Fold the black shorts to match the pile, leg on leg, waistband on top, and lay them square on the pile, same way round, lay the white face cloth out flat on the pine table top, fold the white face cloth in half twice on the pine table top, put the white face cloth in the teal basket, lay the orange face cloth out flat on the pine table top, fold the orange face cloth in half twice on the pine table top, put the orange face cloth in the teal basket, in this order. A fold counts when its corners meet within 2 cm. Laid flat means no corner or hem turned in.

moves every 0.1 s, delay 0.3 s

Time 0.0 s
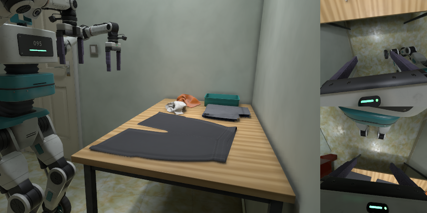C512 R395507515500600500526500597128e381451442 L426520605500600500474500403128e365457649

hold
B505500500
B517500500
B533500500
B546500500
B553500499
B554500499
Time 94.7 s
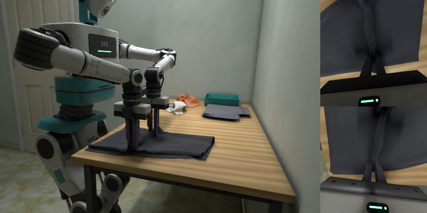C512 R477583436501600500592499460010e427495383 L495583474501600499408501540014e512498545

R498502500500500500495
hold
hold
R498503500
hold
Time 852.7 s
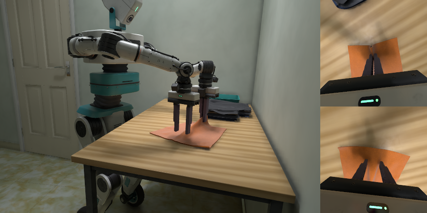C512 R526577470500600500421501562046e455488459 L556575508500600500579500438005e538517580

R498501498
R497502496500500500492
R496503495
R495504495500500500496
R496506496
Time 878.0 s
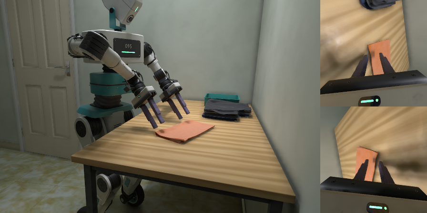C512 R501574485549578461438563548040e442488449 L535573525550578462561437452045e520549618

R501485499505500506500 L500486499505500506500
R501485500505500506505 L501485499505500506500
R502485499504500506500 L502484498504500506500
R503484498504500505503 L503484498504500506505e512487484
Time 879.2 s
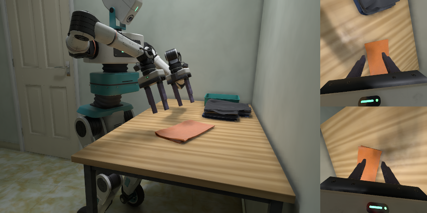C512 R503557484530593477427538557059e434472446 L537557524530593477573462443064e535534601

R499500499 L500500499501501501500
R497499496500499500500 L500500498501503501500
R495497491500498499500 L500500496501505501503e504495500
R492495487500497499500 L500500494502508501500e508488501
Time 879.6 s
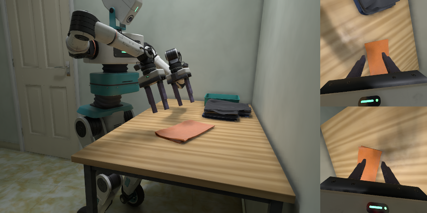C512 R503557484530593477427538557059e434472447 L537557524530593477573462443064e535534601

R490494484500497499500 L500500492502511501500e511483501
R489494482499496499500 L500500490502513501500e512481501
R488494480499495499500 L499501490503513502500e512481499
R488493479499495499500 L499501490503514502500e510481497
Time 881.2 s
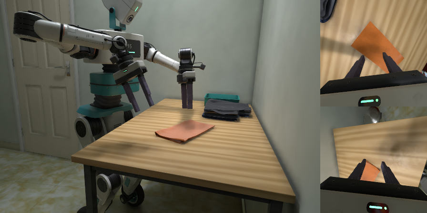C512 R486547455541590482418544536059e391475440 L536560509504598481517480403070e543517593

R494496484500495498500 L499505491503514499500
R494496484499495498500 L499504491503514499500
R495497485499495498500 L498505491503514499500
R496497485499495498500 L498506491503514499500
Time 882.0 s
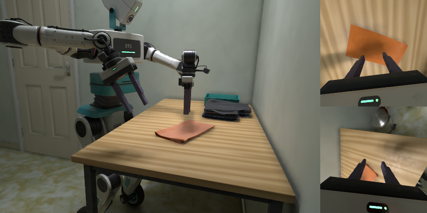C512 R481544441549587488416550521059e374480444 L534564500499600490475490404070e540513581

R496498487499495498500 L498508491503514498500
R496498487500495498500 L499508491503514499500
R496498488500495498500 L499508492503513499500
R497498490500496498500 L499507493502511499500
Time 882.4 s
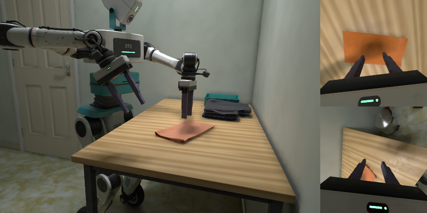C512 R479542435552585491416553514059e370482445 L534567496499600495455495411070e537512575

R498498493499497498500 L499506494501509499500
R499499495499498499500 L500505496501506500500
R500500497500499500500 L499502498501504500500
R500500499
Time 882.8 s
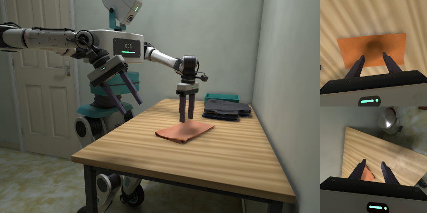C512 R478541430555583495417555509059e367484447 L533570493500600499440499420070e534510569

L500500500
hold
hold
L500504500
L500507500
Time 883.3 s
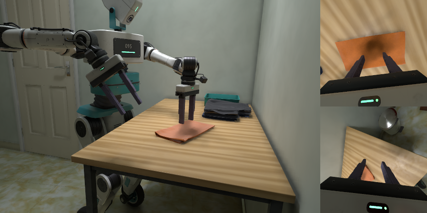C512 R477541429555583495417556507059e366484447 L533571492500600500436500424070e533510567

L500511500
L500514500
L500515500
L500514500
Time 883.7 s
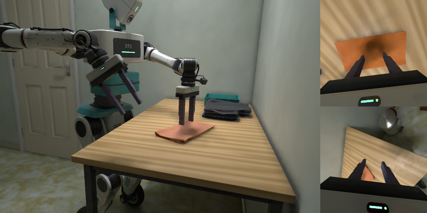C512 R477541429555583495417556507059e366484447 L533573492500600500436500423070e533511567

L500511500
L500508500
L500505500
Le501498500
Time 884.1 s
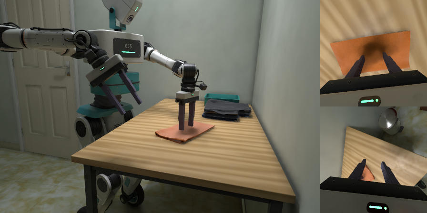C512 R477541429555583495417556507059e366484447 L533580492500600500436500423070e531514567

hold
hold
hold
hold
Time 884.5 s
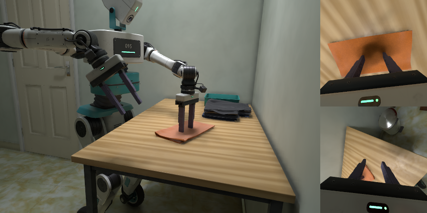C512 R477541429555583495417556507059e366484447 L533581492500600500436500423070e531514567

L500501500
L500503500
L500505500
L500505500
L500505500
hold
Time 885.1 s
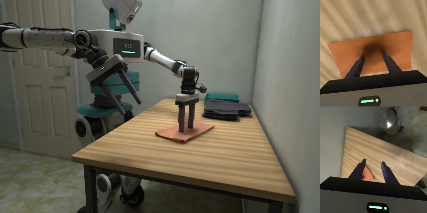C512 R477541429555583495417556507059e366484447 L533582492500600500436500423070e531514567

hold
L500504500500500500496
hold
L500503500
hold
L500504500
hold
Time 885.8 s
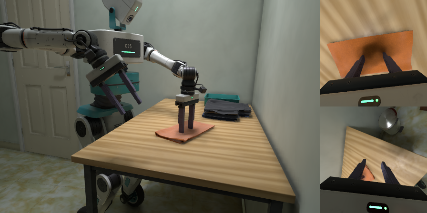C512 R477541429555583495417556507059e366484447 L533582492500600500436500423070e531514567

L500504500500500500494
hold
L500503501500500500495
hold
L500504501500500500494
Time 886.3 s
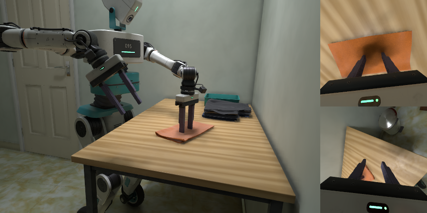C512 R477541429555583495417556507059e366484447 L533582492500600500436500424061e531514567

hold
L500504501501500500495
hold
hold
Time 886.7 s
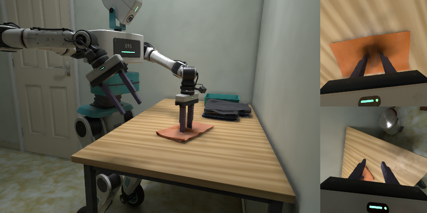C512 R477541429555583495417556507059e366484447 L533582492500600499435500424050e531515568

hold
L500504501500500501494
hold
hold
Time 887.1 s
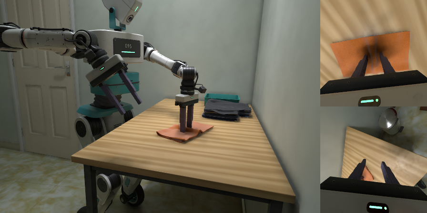C512 R477541429555583495417556507059e366484447 L533582492500600500435500424046e531514567

hold
L500504501501499500493
hold
L500503501500500500500
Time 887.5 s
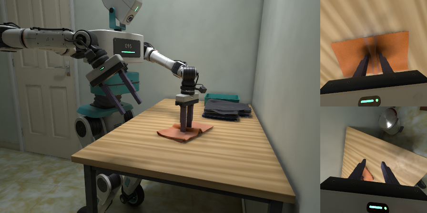C512 R477541429555583495417556507059e366484447 L533582492500600499435499424040e531515568

hold
L500504501500500500494
hold
hold
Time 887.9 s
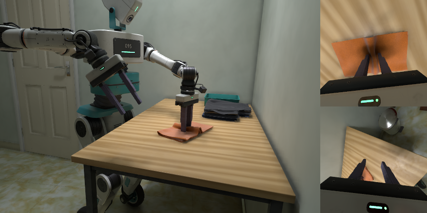C512 R477541429555583495417556507059e366484447 L533582492500600500436500423034e531514567

hold
L500503501501500500494
hold
L500504501
hold
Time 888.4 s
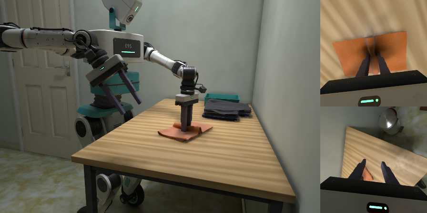C512 R477541429555583495417556507059e366484447 L533582492500600499436500423029e531515568

L500504501500500500493
hold
hold
hold
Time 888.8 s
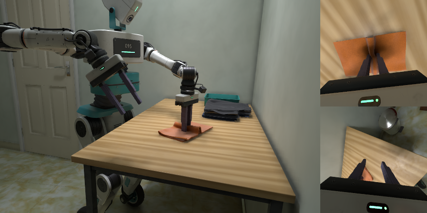C512 R477541429555583495417556507059e366484447 L533582492500600500436500423018e531514567

L500504501501500501493
hold
hold
hold
L500504501500500500493
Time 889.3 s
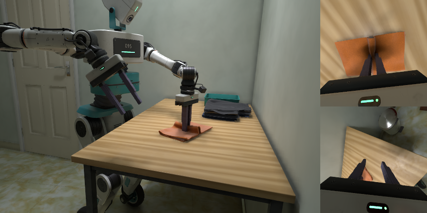C512 R477541429555583495417556507059e366484447 L533582492500600500436500423014e531514567

hold
hold
hold
L500505501501500500494
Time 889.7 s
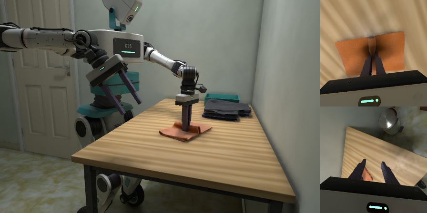C512 R477541429555583495417556507059e366484447 L533582492500600499436500424012e531514567

hold
hold
L500504501
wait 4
L500502501
L500500502
